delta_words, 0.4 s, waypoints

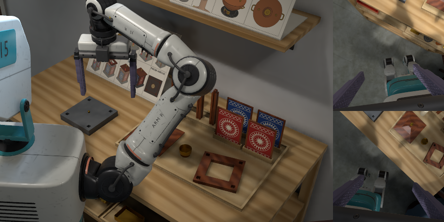R -153 759 1062, 0 100 0, 100 0 -6, 128. L -451 781 1039, 0 100 0, 100 0 -6, 128. Base. Camera 1991, 1 61 79, 100 -1 0

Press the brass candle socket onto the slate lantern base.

R near 1 tipaway 0 L right 0 B548505618
